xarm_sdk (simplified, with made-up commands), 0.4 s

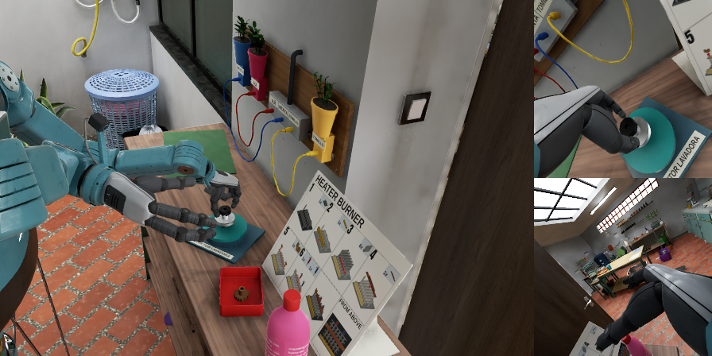R 507 -108 449, 92 30 -25, 31 -95 -3, 96, tips 15 -12 123, 21 106 124, 4 106 125. L 543 345 103, 0 0 -100, -75 -66 -1, 28, tips 15 -17 125, 15 -77 126, 7 -43 74. Base. Camera 559 -697 877, 7 84 -54, 100 -6 5
right.set_servo_cartesian([507.4, -107.6, 449.3, -174.1, -75.6, 12.2])
right.set_gripper_position(850)
right.move_thumb(15.0, -12.0, 123.1)
right.move_index(21.2, 105.6, 124.3)
right.move_middle(4.0, 106.3, 125.3)
left.set_servo_cartesian([542.6, 344.6, 102.6, -179.6, 0.0, -48.6])
left.set_gripper_position(244)
left.move_thumb(15.2, -17.3, 124.7)
left.move_index(14.7, -76.5, 125.6)
left.move_middle(6.6, -43.2, 74.2)
base.move(0.0, 0.0, 0.0)

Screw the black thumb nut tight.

right.set_servo_cartesian([507.7, -107.5, 449.3, -174.1, -75.6, 12.2])
left.set_servo_cartesian([542.6, 344.4, 102.5, -179.7, 0.0, -48.7])
left.set_gripper_position(158)
left.move_thumb(15.2, -23.3, 124.7)
left.move_index(14.7, -69.1, 125.7)
left.move_middle(6.6, -43.2, 74.4)
